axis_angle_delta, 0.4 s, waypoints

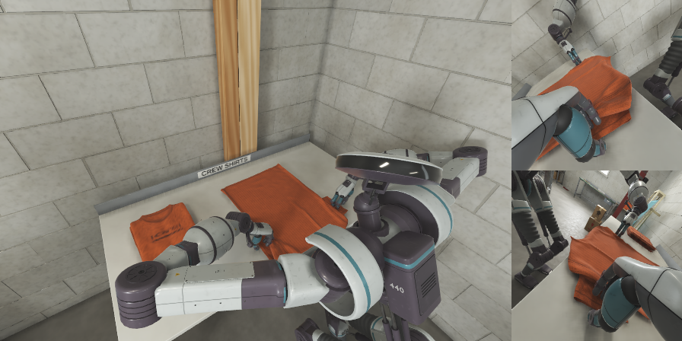R 445 -385 22, 1 0 -100, 0 100 0, 32, tips 21 32 153, 30 84 155, 5 84 154. L 458 160 24, 1 0 -100, 0 100 0, 32, tips 21 -32 153, 30 -84 154, 6 -85 154. Base. Camera -85 572 1004, 66 -44 -61, -54 -84 2

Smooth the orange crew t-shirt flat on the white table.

right position: -0.1 0.3 -0.2; gripper: 3.3; thumb: 0.0 0.0 0.0; index: 0.0 0.2 0.0; middle: 0.1 0.1 0.1
left position: 0.0 -0.3 -0.3; rotation: -0.84 -0.45 0.31 0.1; thumb: 0.0 0.0 0.0; index: 0.0 0.0 0.0; middle: 0.0 0.0 0.0
base: 0.0 0.0 0.0
